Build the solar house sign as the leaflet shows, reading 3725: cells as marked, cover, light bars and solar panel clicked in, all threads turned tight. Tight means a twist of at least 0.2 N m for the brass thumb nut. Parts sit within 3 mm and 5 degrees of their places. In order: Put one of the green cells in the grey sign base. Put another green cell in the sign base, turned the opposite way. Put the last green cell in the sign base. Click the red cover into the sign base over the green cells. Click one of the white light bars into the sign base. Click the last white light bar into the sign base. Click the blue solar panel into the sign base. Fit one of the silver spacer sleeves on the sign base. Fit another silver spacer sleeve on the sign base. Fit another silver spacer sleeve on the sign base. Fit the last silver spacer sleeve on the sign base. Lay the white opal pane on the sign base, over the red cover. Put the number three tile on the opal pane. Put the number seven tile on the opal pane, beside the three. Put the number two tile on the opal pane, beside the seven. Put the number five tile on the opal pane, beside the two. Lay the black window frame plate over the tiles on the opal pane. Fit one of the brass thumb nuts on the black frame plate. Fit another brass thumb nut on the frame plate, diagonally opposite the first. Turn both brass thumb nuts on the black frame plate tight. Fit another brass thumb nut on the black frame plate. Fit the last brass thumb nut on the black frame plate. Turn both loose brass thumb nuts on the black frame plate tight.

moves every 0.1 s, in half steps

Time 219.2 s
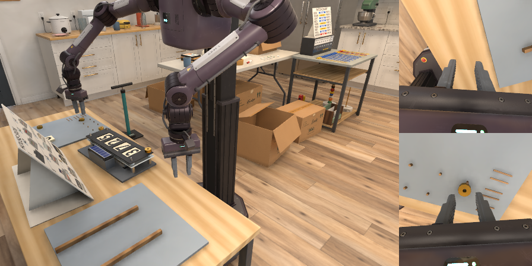C526 R337640592500600500408500538034e387517612 L485626429500600500404500472032e543510423

hold
hold
R502498498
hold
R502498498
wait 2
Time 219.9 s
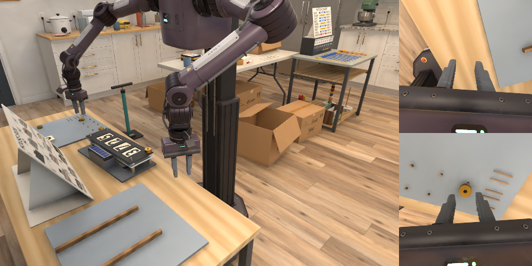C526 R337640591500600500408500538034e387517612 L485626429500600500404500472032e543510423

R502518500
R502538500
R504542500
R502534500
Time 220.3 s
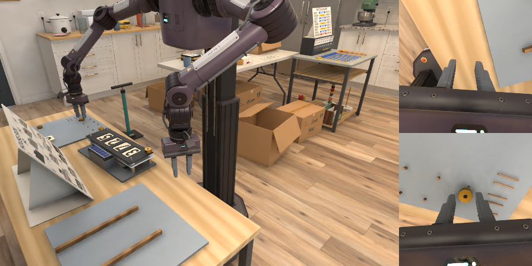C526 R337646591500600500408500538034e387522608 L485626429500600500404500472032e543510423

R502520500
hold
hold
R504496500500502500466
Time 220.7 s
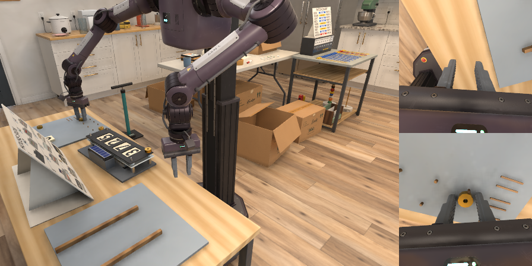C526 R337649591500600500408500538034e387524606 L485626429500600500404500472032e543510423

R502498500
R502498500500500500500
hold
hold
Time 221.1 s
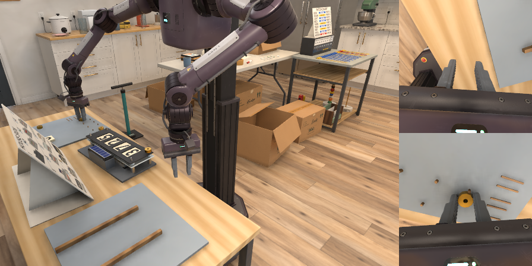C526 R337649591500600500408500539026e387524606 L485626429500600500404500472032e543510423

R502498502
hold
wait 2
R502478500 L491500515500486500500
R504456496500496500500 L477502534500468500500
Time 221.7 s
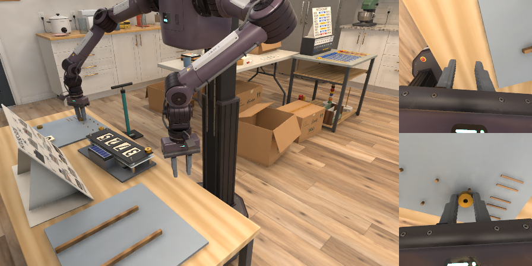C526 R337648591500600500408500539025e387523607 L484626430500600500405500468032e543510422

R510434483500482500500 L463502555500448500500
R521420466500468500500 L451500574500432500500
R537418441500458500500e494442522 L442500585500422500500
R551430418500452498500 L440500591500416500500e418542497
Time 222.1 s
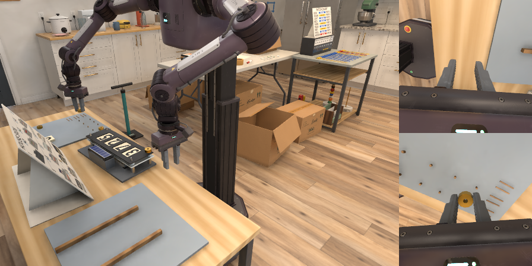C526 R341632583499600499402499518025e387510615 L473626446500600500431500428032e532517421

R556446405502452498500 L436500593500412500500e409544504
R559458397500452500500 L436500593500412500500e407546512
R561468395500450500500 L438502593500412500500
R563474395500452500500 L440500589500416500500
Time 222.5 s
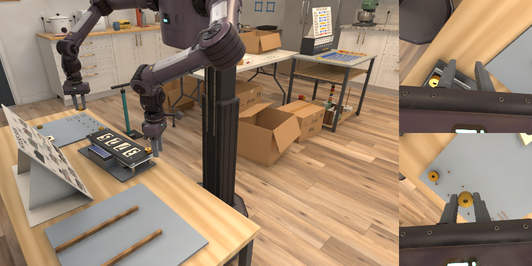C526 R353622561500600500402500480025e384505611 L459627466500600500490500401032e512527424

R564480391500452500500 L447500580500424500500
R564488393500452500500 L456500566500438500500
R562494393500452500500 L470500548500456502500
R561498399500454500500 L481500530500474502500
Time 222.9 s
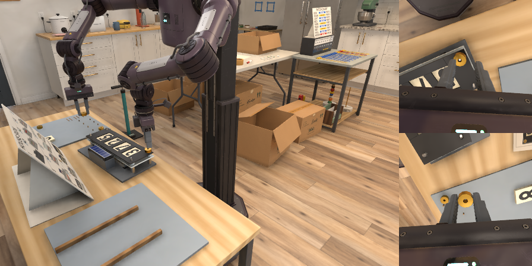C526 R366620538500600500416500446025e381505595 L449627481500600499536499407032e499536431

R554502410500460500500 L491500513502488500500
R544506428500468500500
R530510450500480500500
R519512472498490500500
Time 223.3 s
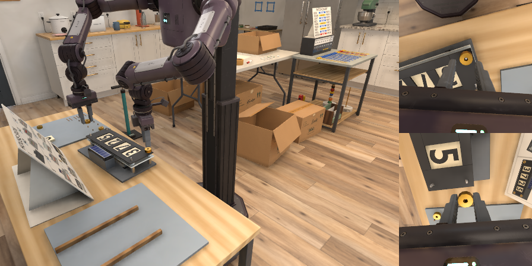C526 R376621521500600501431500427025e380507581 L447627482500600500541500409032e497537432

R509508489498496500500 L502498502
R502502498
hold
hold
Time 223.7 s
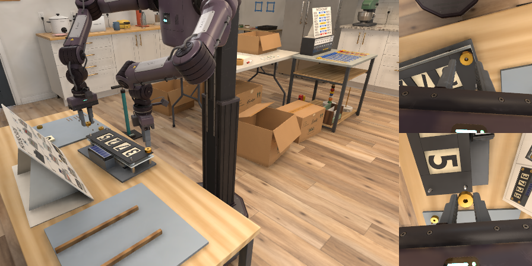C526 R377623520500600500433500426025e380508579 L447627483500600500540500409032e497537432

L502500500
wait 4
R502498502 L504498500
hold
R502498502500498500500
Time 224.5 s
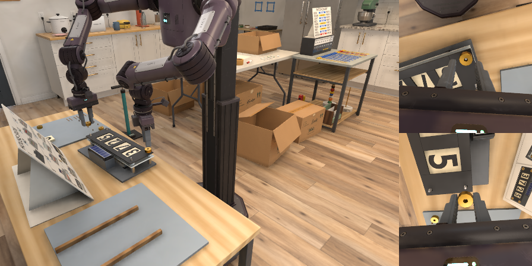C526 R376623520500600500433500426025e380508579 L447627483500600500540500409032e497537432

hold
R502498500
R502508500 L502510500
R502528500 L504526500
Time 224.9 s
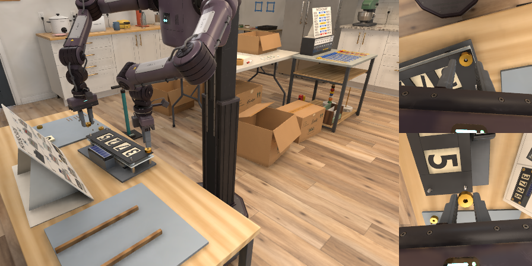C526 R376624520500600500433500426025e380508579 L447629483500600500540500409032e497537432

R504540500 L504534500
R502540498 L502532500e495506506
R502536500 L502522500
R502530500 L502508500
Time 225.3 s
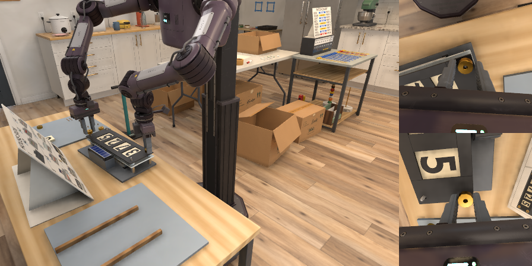C526 R377633520500600500433500426025e382514576 L448635482500600500540500409032e497539433

R504518500
R502508502
hold
hold
hold
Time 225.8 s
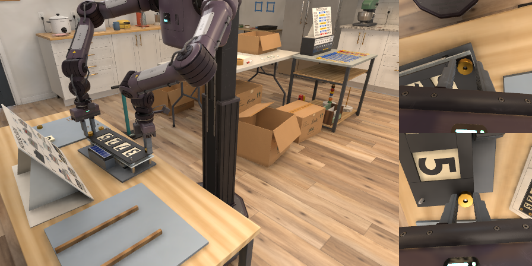C526 R377635520500600500433500426025e382515575 L448635482500600500540500409032e498539433

L500500500500500500468
hold
L502498502
hold
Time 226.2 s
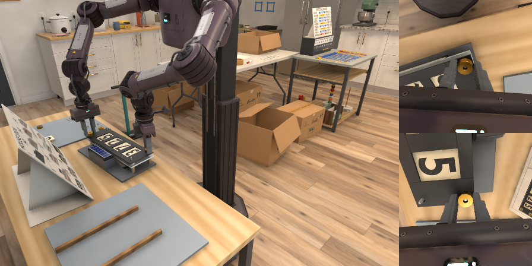C526 R377635520500600500433500426025e382515575 L448635482500600500540500409026e498539433

hold
hold
R500500502500528502500 L502498500498526500500
R500500500500574502500 L502498500498574500500
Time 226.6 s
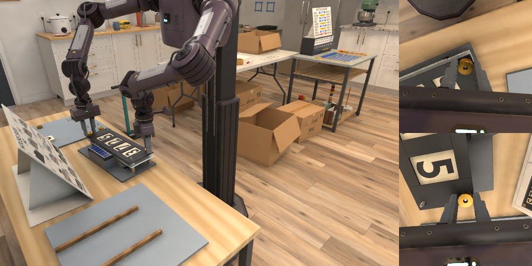C526 R377635520500600500422500437025e382516575 L448635482500600500525500403026e497539433

R500500502500608500500e505524512 L502498500500606500500e477474492
R500498502500618500500 L502498502500616500500
R500498502500618502500 L502498502500618500500
R500498502500618500500 L502498502500616500500e470470497
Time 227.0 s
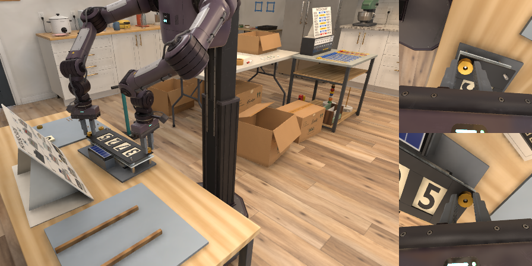C526 R377635520500600500402500520025e383521580 L448635482500600500442500419026e492534432

R500498502500618500500 L502498502500616500500
R502498502500616502500 L502498502500618500500
R502498502500616502500 L502498502500618500500e470468501
R502498502500618500500 L502498504500616500500
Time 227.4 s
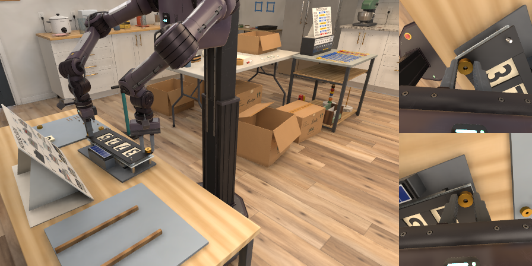C526 R377635520500600500454500589025e385527583 L448635482500600500400500494026e486527432

R502498502500618500500 L504498504500616500500e467468505
R502498502500618500500 L504498504500618500500
R502498502500616500500 L504498504500618500500e465464509
R502498502500616500500 L504498502500618500500
